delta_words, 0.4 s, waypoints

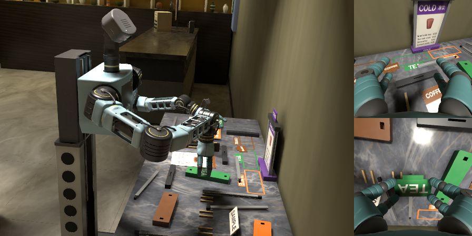R 141 684 1301, 0 100 1, 5 -1 100, 57, tips 19 -36 119, 19 37 119, -19 36 119, -19 -37 119. L 243 639 1692, 84 40 -36, -39 0 -92, 92, tips 19 54 131, 19 -54 131, -19 -53 132, -19 54 131. Base. Camera 782, 2 34 94, 100 -5 0

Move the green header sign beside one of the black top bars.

R right 3 down 1 away 1 tipaway 0 close 15t500507499i500488498m500487498r500512498 L right 3 down 2 away 1 tipaway 0 close 1t500499500i500500500m500500500r500500500 B488493500
